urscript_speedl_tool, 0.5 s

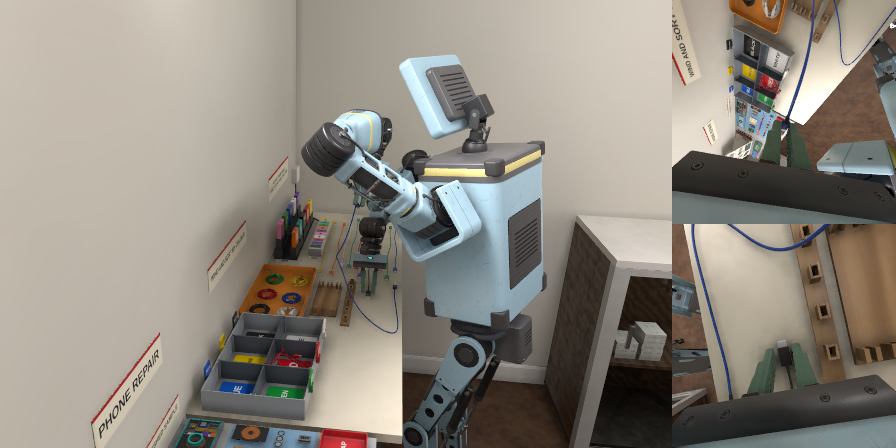R 133 853 1641, -4 93 -37, -99 0 11, 24. L 77 472 1424, -21 87 -45, 97 24 1, 9. Base. Camera 872, 1 35 93, 100 -3 0

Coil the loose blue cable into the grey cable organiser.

speedl(in_tool([-0.001, -0.055, -0.103, -0.22, -0.30, -0.03]), a=5) # right
rq_move(175) # right
speedl(in_tool([0.000, 0.000, 0.000, 0.00, 0.00, 0.00]), a=5) # left
rq_move(255) # left
set_base([0.000, 0.000, 0.000])
